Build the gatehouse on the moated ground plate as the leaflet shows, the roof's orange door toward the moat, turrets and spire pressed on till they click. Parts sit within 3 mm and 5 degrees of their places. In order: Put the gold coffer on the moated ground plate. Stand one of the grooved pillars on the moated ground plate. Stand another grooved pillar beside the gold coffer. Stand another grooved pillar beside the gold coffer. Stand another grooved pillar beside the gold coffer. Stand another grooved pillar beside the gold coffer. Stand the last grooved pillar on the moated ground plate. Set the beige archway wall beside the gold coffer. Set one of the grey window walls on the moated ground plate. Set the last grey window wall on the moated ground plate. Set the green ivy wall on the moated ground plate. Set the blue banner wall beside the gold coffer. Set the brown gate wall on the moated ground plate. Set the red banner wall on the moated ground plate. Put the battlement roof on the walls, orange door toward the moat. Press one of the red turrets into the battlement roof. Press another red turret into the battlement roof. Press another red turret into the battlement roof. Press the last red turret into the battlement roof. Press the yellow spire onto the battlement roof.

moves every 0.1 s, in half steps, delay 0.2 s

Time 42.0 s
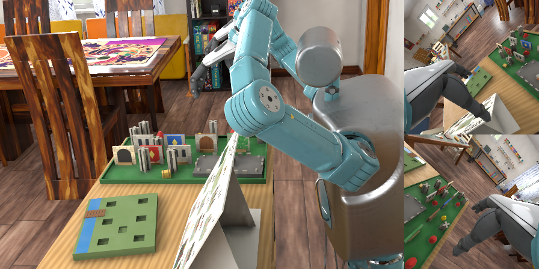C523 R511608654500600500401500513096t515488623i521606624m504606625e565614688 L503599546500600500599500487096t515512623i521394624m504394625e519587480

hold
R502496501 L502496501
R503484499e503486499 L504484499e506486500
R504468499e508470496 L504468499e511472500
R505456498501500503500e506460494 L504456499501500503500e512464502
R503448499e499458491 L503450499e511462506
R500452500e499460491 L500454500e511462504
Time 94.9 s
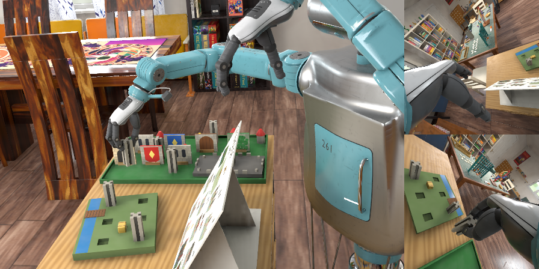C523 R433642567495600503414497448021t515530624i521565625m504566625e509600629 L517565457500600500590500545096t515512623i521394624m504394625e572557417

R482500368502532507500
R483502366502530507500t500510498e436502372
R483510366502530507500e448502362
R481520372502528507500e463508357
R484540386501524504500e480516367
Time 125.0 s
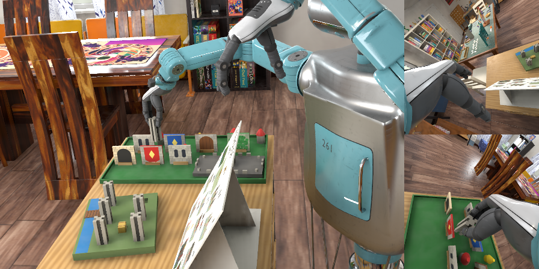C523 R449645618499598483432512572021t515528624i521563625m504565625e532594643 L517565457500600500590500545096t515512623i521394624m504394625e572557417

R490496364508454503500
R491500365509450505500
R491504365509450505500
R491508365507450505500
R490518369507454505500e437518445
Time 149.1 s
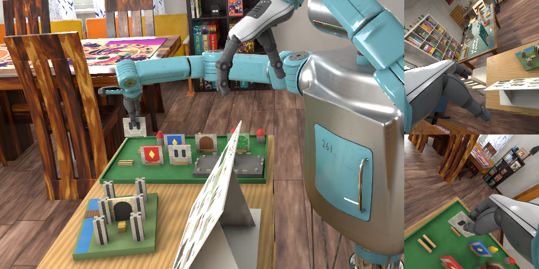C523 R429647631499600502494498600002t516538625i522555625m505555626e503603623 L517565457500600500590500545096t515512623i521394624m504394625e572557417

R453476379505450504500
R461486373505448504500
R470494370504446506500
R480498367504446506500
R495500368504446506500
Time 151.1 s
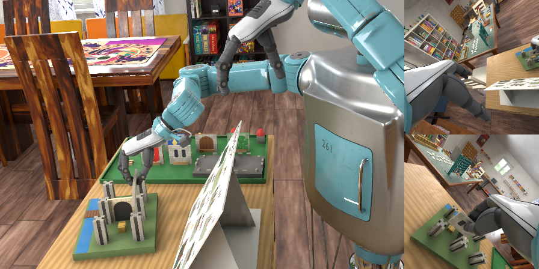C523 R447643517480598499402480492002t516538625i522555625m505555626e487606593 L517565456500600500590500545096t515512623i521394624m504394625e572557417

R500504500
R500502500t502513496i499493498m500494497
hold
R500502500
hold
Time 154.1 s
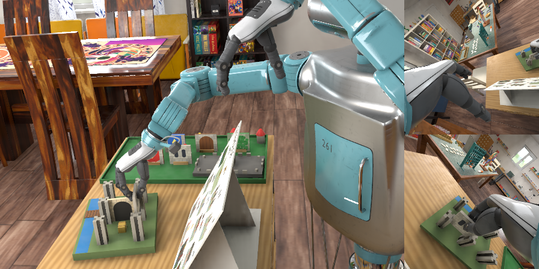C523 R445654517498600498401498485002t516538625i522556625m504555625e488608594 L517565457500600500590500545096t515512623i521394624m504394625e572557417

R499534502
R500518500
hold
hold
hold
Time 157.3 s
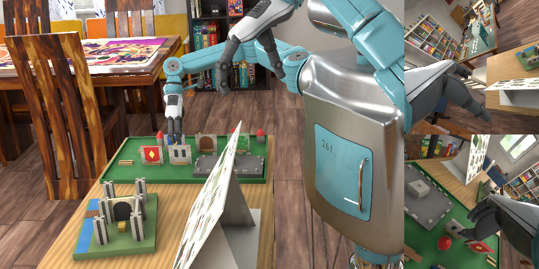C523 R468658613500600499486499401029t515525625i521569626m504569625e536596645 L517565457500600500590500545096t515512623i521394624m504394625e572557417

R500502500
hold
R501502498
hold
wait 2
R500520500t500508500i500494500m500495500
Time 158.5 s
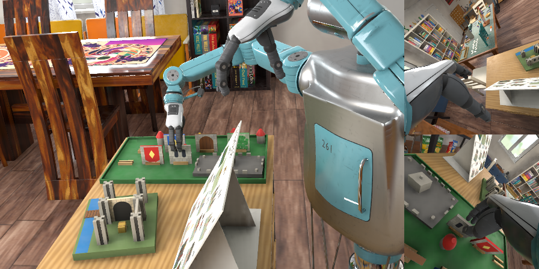C523 R467666612500600500486500401015t515533625i521562626m504564625e534597644 L517565457500600500590500545096t515512623i521394624m504394625e572557417

Rt500506499i500493499m500495499
Rt500501499i500498499m500495500
Rt500501499m500495500
Rt500505499i500496499m500501500
Rt501510497i500493498m500501499
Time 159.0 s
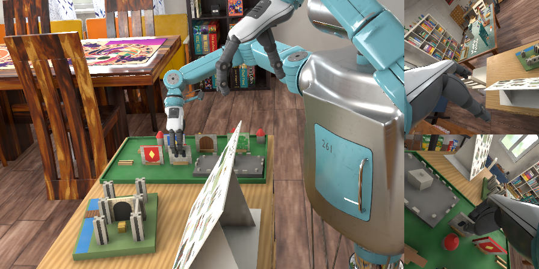C523 R468668612500600500486500401005t515536625i521556626m504556626e533597644 L517565457500600500590500545096t515512623i521394624m504394625e572557417

Rt501514496i499491497m500499498
Rt501515495i499489496m500496498
hold
R500500500
hold
R500496500
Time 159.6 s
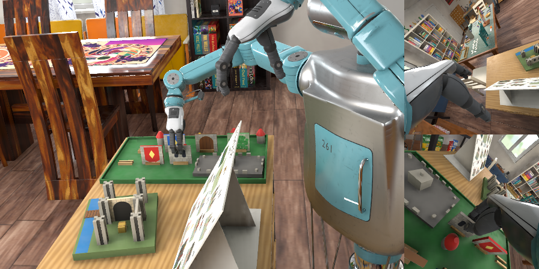C523 R468668612500600500486500401002t515538625i522555626m504557625e533597644 L517565457500600500590500545096t515512623i521394624m504394625e572557417

R500480500
R499458497502502501500
R490428488499514502500
R476408472497530503500
R462412448494544504500
R448428426494552504500
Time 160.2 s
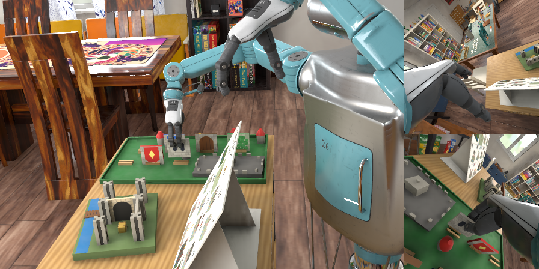C523 R467659611499600500482500402002t515538625i522555626m504557625e536596645 L517565457500600500590500545096t515512623i521394624m504394625e572557417

R446448414494556506500
R448464409494558506500
R456476405492558505500
R461484401492558505500
R470492400493556508500
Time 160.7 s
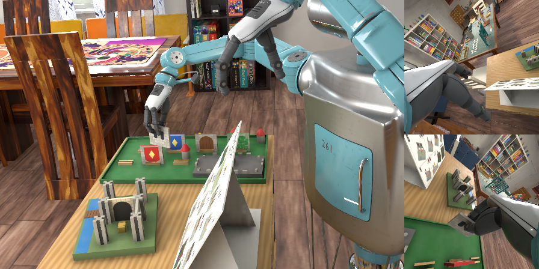C523 R454642592494600497439494421002t515538625i522555626m504557625e534594644 L517565457500600500590500545096t515512623i521394624m504394625e572557417

R475496398493556508500
R481498389494556506500
R488500381494556506500e395536426
R495502383493552508500e397536409
R501502392495544507500e406534400
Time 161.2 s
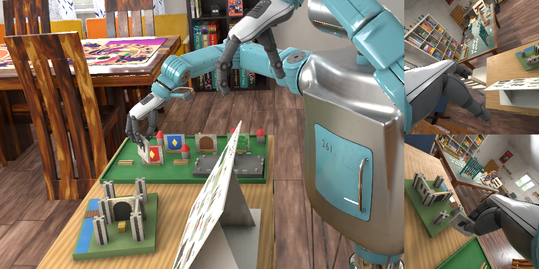C523 R446639565487599496409487462002t515538625i522555626m504557625e517600635 L517565457500600500590500545096t515512623i521394624m504394625e572557417

R506516419497528503500e435528421
R506526449499512502500
R504526478
R500518494
R500512500
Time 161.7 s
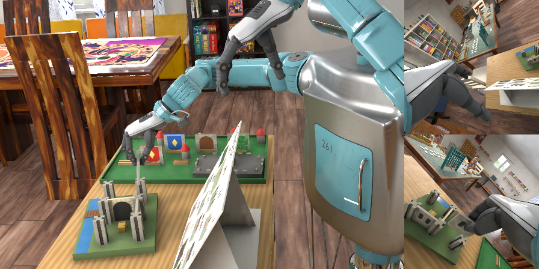C523 R446642540481598497402481494002t515538625i522555626m504557625e497607615 L517565456500600500589500545096t515512623i521394624m504394625e572557417

R500508500t503514495
R500506500
hold
R500502500
hold
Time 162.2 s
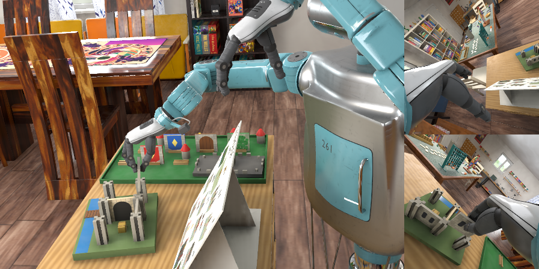C523 R446645539481598497402481494002t515538625i522555626m504557625e497609614 L517565457500600500590500545096t515512623i521394624m504394625e572557417

hold
hold
R500500500498502499500
R499504502497508497500
R499506502496510494500
R500504500
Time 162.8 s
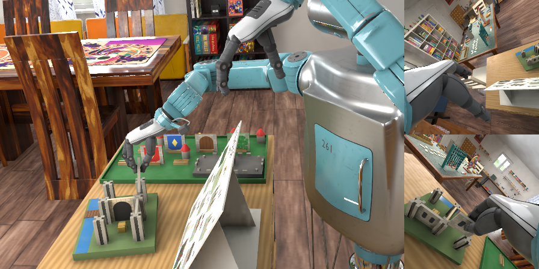C523 R446646539482598496402482495002t515538625i522555626m504557625e497609614 L517565457500600500590500545096t515512623i521394624m504394625e572557417

R502504501501502498500
R506506500
R504508499499500496500
R494506498500500489500
R487506500500500481500
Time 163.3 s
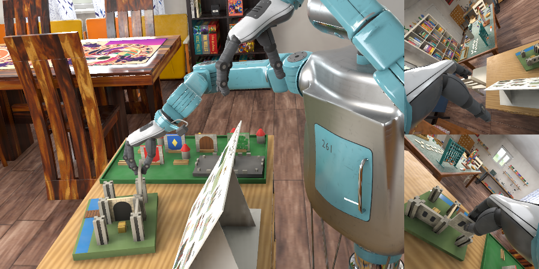C523 R447647540485599496401485499002t515538625i522555626m504557625e496610613 L517565457500600500590500545096t515512623i521394624m504394625e572557417

R485508499501500479500
R487510500501500479500
R506502500500500506500
hold
hold
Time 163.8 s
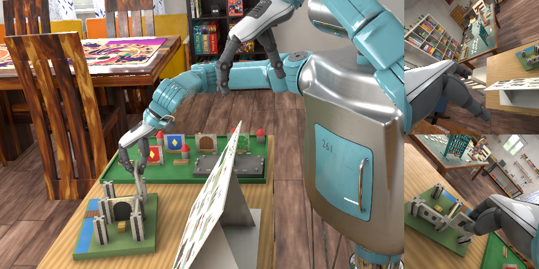C523 R445647539499600496400498500002t515538625i522555626m504557625e495609610 L517565457500600500590500545096t515512623i521394624m504394625e572557417

hold
hold
hold
R503494503499500508500
R506486502496502516500
R504486501496502511500
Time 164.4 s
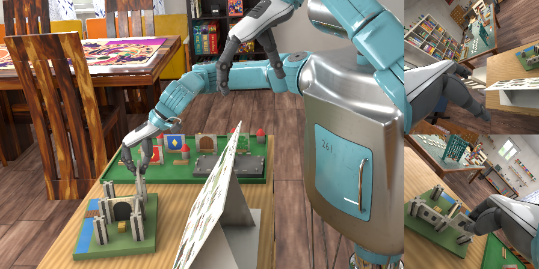C523 R446647539492600496400492499002t515538625i522555626m504557625e495609612 L517565457500600500590500545096t515512623i521394624m504394625e572557417

hold
R500500500
R500504500
R500504500
R500504500
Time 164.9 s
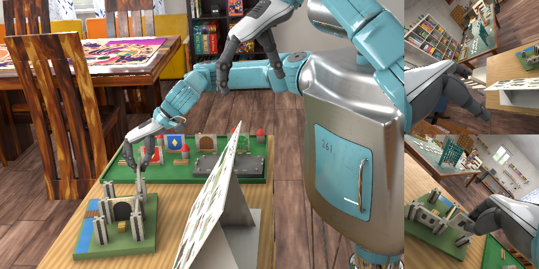C523 R446645540485599494401485501002t515538625i522555626m504557625e497609613 L517565457500600500590500545096t515512623i521394624m504394625e572557417

hold
hold
hold
R500500500499500502500
R501502498501500504500
hold
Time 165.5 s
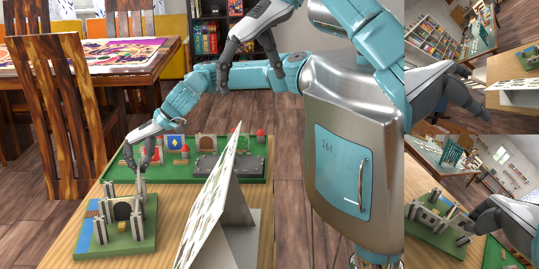C523 R446646540485599494401485501002t515538625i522555626m504557625e497610613 L517565457500600500590500545096t515512623i521394624m504394625e572557417

R503504499
R502506501
R504508501m501495498
R502506501501500496500
R496506501500500487500
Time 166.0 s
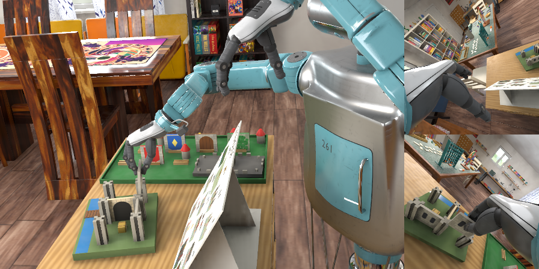C523 R447647539483598494401483500002t515538625i522555626m504557625e497610613 L517565457500600500590500545096t515512623i521394624m504394625e572557417

R488506498500500481500
R485510499501498479500
R502502501499500502500
R508502501499500508500
hold
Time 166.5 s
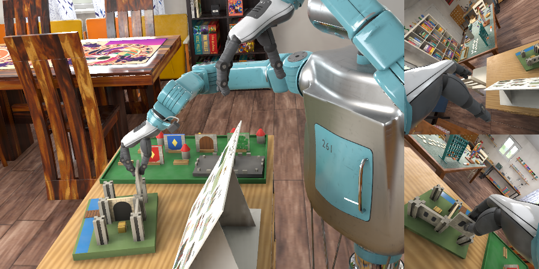C523 R445647539494600495400494500002t515538625i522555626m505557625e496610612 L517565457500600500590500545096t515512623i521394624m504394625e572557417

hold
hold
hold
R504496501501502509500
R506488500501502520500
R504486499500502519500
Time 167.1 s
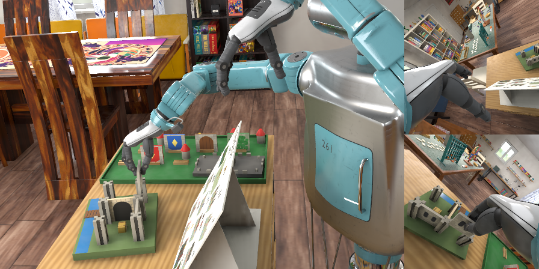C523 R446647539489599494401489500002t515538625i522555626m505557625e496610613 L517565457500600500590500545096t515512623i521394624m504394625e572557417

R502492501
R502500501499500502500
R500504500
R500504500
R500504500
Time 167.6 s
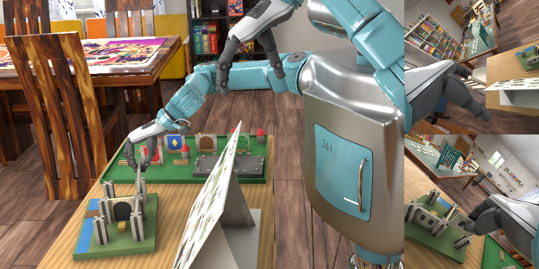C523 R447646540479598494402479501002t515538625i522555626m505557625e497610614 L517565457500600500590500545096t515512623i521394624m504394625e572557417

R500502500
hold
hold
R500500500501500503500
R500500500502500507500
R501502498500500506500
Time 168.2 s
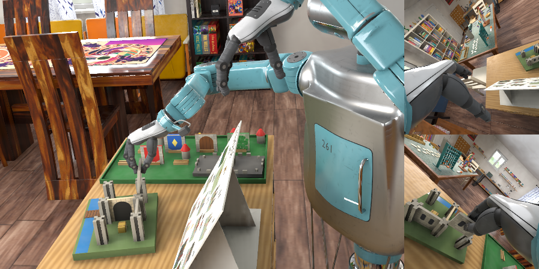C523 R447646540479598495402479501002t515538625i522555626m505557625e497611614 L517565457500600500590500545096t515512623i521394624m504394625e572557417

R500504500
R502506501
R504506501
R502506501501500496500
R494504500500500487500
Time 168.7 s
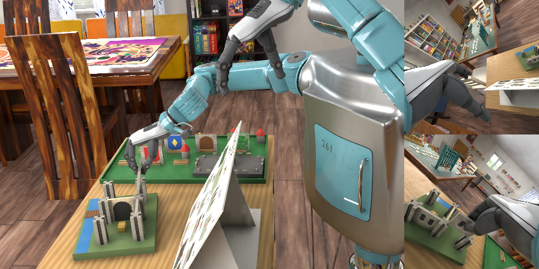C523 R447647540476597495403476501002t515538625i522555626m505557625e497611614 L517565457500600500590500545096t515512623i521394624m504394625e572557417

R488502498500500481500
R486502497500500481500
R488504498500500481500t503513496
R492502499500500487500
hold
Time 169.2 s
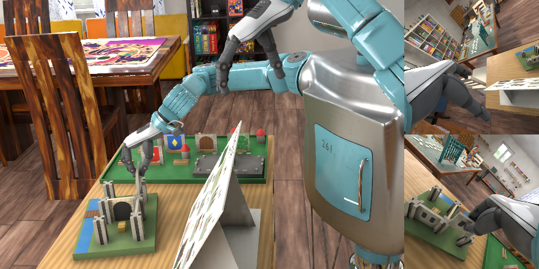C523 R445648539489599496401489501002t515538625i522555626m505557625e496611612 L517565457500600500590500545096t515512623i521394624m504394625e572557417

hold
R500520500
R499542502501500498500
R499556502
R500560500
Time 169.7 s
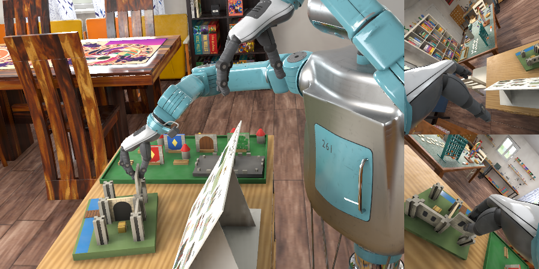C523 R445651539493600496400493501002t516538625i522554626m505556625e495611611 L517565457500600500590500545096t515512623i521394624m504394625e572557417

R500550500
R500534500e502506501
R500516500
R500504500
hold
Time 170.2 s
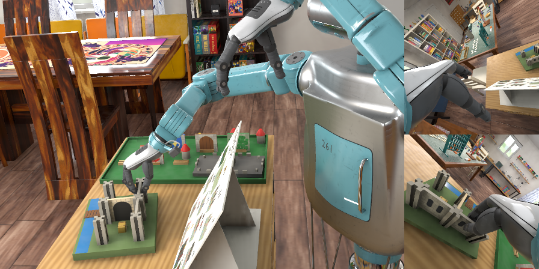C523 R444664539494600496400494501002t516538625i522554626m505556625e496615611 L517565457500600500590500545096t515512623i521394624m504394625e572557417

hold
Rt502510497i499492497m500497498
R500498500t501504499i500497499m500499499
R500496500t500499500i500501500m500501500
R500494500t500499500i500501500m500501500
R500480500t500498500i500502500m500502500
R500464506500498500500t500498500i500502500m500503500
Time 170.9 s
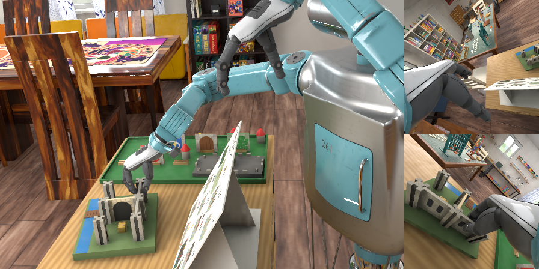C523 R444664539494600496400494501005t515536625i522556626m505557625e496615611 L517565457500600500590500545096t515512623i521394624m504394625e572557417

R500450536500490500500t500495499i500507499m500506500
R499446572500482500500t500490499i500511499m500511500
R504462606501474498500t500490499i500511499
R508482624501466498500t500493500m500505500
R516496631503458499500t500497500i499502500
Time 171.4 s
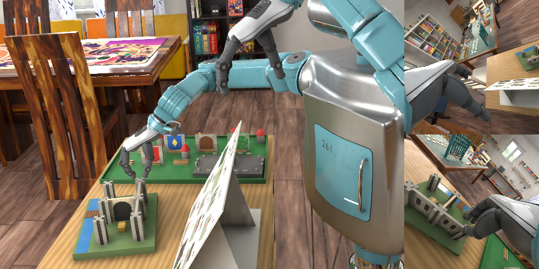C523 R444653550494600496401493492021t515529624i522565625m504566625e501610619 L517565457500600500590500545096t515512623i521394624m504394625e572557417

R527498631503454499500
R536500624503454499500
R543500616503456499500e594456540
R553500611503454499500e587468529
R566500607503452499500e584476522
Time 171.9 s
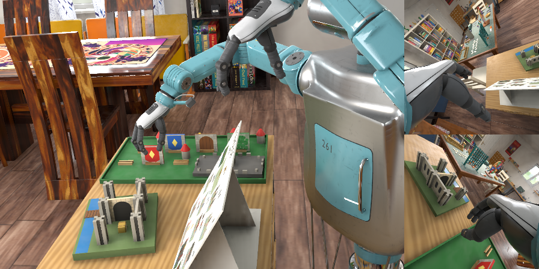C523 R451652584497600496411495454029t515525624i521569625m504569625e527595641 L517565457500600500590500545096t515512623i521394624m504394625e572557417

R579500599503450499500e580492519
R593500591503448499500
R605500581503448497500
R613502571503450497500
R619502560503452497500
